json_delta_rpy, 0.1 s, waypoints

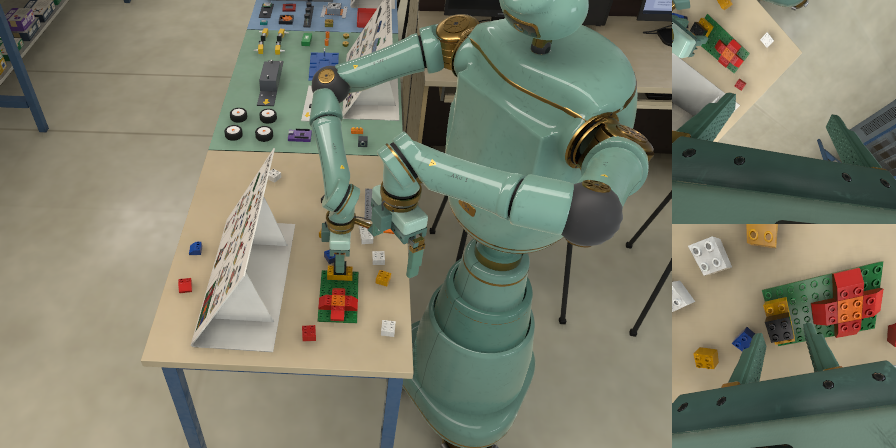R 420 -114 73, -1 -1 -100, 51 86 -1, 47. L 451 149 375, 0 0 -100, 0 100 0, 110. Base. Camera 922 790 1213, -34 -63 -70, -88 47 0

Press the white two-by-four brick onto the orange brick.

{"right": {"position": {"x": -4.1, "y": -2.9, "z": 15.5}, "rotation": {"roll": 0.0, "pitch": 0.0, "yaw": -7.5}}, "left": {"position": {"x": -0.4, "y": 0.0, "z": -0.2}, "rotation": {"roll": -0.2, "pitch": 0.3, "yaw": 0.0}}}
